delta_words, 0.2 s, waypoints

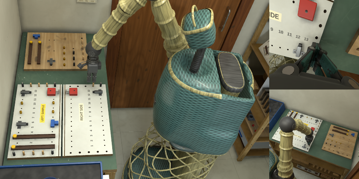R -61 1395 1376, 0 100 0, -14 0 99, 0. Base. Camera 1472, 10 72 69, 99 -14 0

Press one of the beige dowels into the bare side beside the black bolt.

R down 9 open 1 B500500500
